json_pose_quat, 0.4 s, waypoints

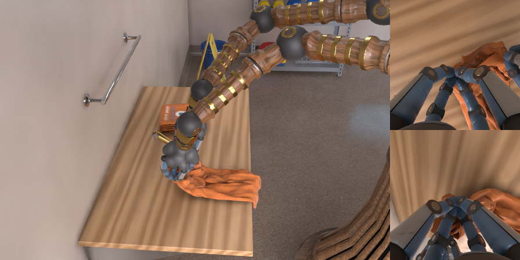R 794 -102 95, 29 12 -95, -79 60 -16, 3, tips 0 -9 182, 11 -1 183, -1 13 181, -7 2 182. L 812 28 96, 25 -20 -95, 31 -91 27, 0, tips 0 12 179, 12 -2 180, -1 -7 180, -13 -1 179. Base. Camera 642 1137 1080, 6 -82 -57, -100 -6 -3
{"right": {"position": [0.794, -0.102, 0.095], "rotation": [0.156, -0.449, 0.880, -0.012], "gripper": 0.003, "thumb": [0.000, -0.009, 0.182], "index": [0.011, -0.001, 0.183], "middle": [-0.001, 0.013, 0.181], "ring": [-0.007, 0.002, 0.182]}, "left": {"position": [0.812, 0.028, 0.096], "rotation": [0.119, 0.972, 0.172, 0.106], "gripper": 0.000, "thumb": [0.000, 0.012, 0.179], "index": [0.012, -0.002, 0.180], "middle": [-0.001, -0.007, 0.180], "ring": [-0.013, -0.001, 0.179]}, "base": [0.000, 0.000, 0.000]}

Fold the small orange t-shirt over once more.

{"right": {"position": [0.792, -0.102, 0.097], "rotation": [0.167, -0.441, 0.881, -0.021], "gripper": 0.000, "thumb": [0.000, 0.021, 0.161], "index": [-0.032, 0.000, 0.151], "middle": [0.000, -0.026, 0.152], "ring": [0.035, 0.000, 0.152]}, "left": {"position": [0.810, 0.030, 0.099], "rotation": [0.124, 0.969, 0.177, 0.120], "thumb": [0.000, -0.013, 0.162], "index": [-0.024, 0.000, 0.153], "middle": [0.000, 0.028, 0.151], "ring": [0.022, 0.000, 0.154]}}
